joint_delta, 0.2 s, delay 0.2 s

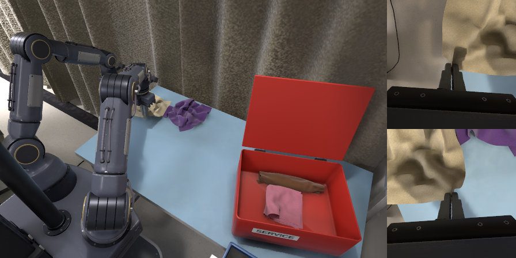R joints -39 61 -14 63 -5 69 32, 525 81 88, -3 0 -100, 2 -100 0, 2. L joints -11 37 -21 85 -9 59 0, 522 264 91, -3 0 -100, 2 -100 0, 2. Torso joints 515. Base. Camera -75 -577 868, 59 38 -72, 54 -84 0

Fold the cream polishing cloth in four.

R479438502517505565514498 L464442498498487590510498 B500500500
